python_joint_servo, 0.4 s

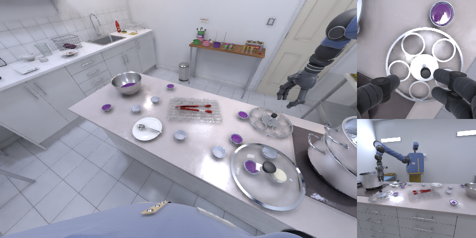R joints -46 132 35 97 -69 25 122, 768 -505 222, -1 -1 -100, 99 13 -1, 49, tips 0 -37 176, 15 35 178, -15 35 178. Torso joints 752. Base. Head 10 48. Camera 134 6 666, 65 12 -75, 18 -98 -1
arm.servo_j([-0.806, 2.301, 0.616, 1.686, -1.196, 0.435, 2.127])
arm.gripper.move(0.049)
arm.move_thumb(0.000, -0.037, 0.176)
arm.move_index(0.015, 0.035, 0.178)
arm.move_middle(-0.015, 0.035, 0.178)
torso.move(0.752)
base.move(0.000, 0.000, 0.000)
head.move(0.181, 0.839)

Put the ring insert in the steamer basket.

arm.servo_j([-0.919, 2.294, 0.616, 1.621, -1.125, 0.376, 2.293])
arm.gripper.move(0.052)
arm.move_thumb(0.000, -0.038, 0.177)
arm.move_index(0.015, 0.036, 0.178)
arm.move_middle(-0.015, 0.036, 0.178)
